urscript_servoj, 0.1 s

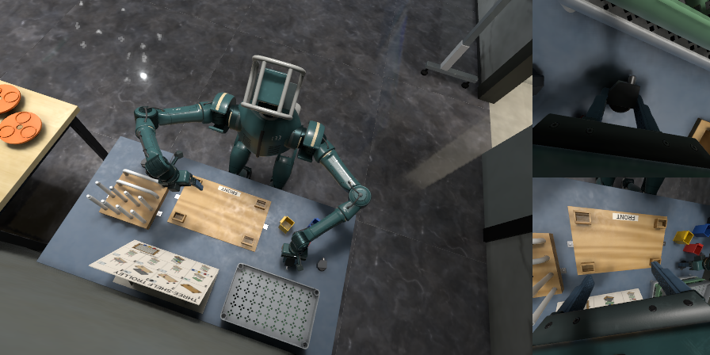R joints 112 51 -87 92 123 -101 34, 436 -210 917, -12 31 -94, -23 92 33, 100. L joints 98 53 -116 96 -100 61 55, 530 298 647, 26 3 -97, 14 -99 0, 43. Torso joints 155. Base. Camera 763 111 1949, -42 -3 -91, -30 95 10
servoj([1.9491, 0.8882, -1.5123, 1.6130, 2.1458, -1.7587, 0.6018]) # right
rq_move(22) # right
servoj([1.7027, 0.9177, -2.0177, 1.6749, -1.7524, 1.0595, 0.9683]) # left
rq_move(156) # left
set_torso([0.155])
set_base([0.000, 0.000, 0.0000])

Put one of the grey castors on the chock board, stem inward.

servoj([1.8940, 0.7900, -1.5010, 1.5337, 2.1781, -1.7124, 0.5737]) # right
rq_move(105) # right
servoj([1.7499, 0.9418, -2.0045, 1.7081, -1.6995, 1.0685, 0.8891]) # left
rq_move(179) # left
set_torso([0.158])
